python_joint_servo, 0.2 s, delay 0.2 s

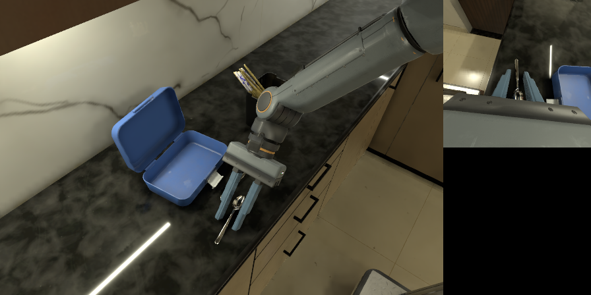R joints -11 42 98 57 50 55, 635 288 878, -4 64 -76, 100 6 0, 36. Torso joints 625. Camera 392 612 1531, 44 -54 -72, -77 -64 1
arm.servo_j([-0.185, 0.741, 1.718, 0.989, 0.872, 0.954])
arm.gripper.move(0.036)
torso.move(0.625)

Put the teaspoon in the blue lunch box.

arm.gripper.move(0.000)
